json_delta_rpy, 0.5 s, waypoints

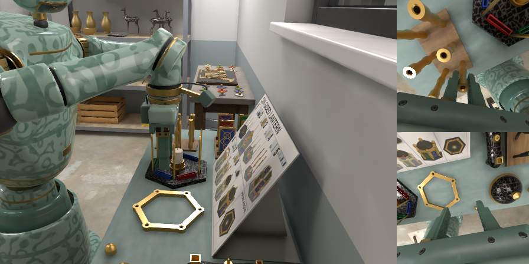R 538 -333 222, 1 0 -100, 3 -100 0, 52. L 449 176 97, 0 1 -100, -68 -74 -1, 17. Base. Camera 623 -908 516, -3 92 -38, 100 4 3

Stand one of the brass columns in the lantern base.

{"left": {"position": {"x": 11.2, "y": -12.4, "z": 55.4}, "rotation": {"roll": -0.3, "pitch": 0.1, "yaw": 0.0}, "grip": 0.10}, "base": {"forward": 0.2, "left": 0.0, "turn_left": 0.0}}
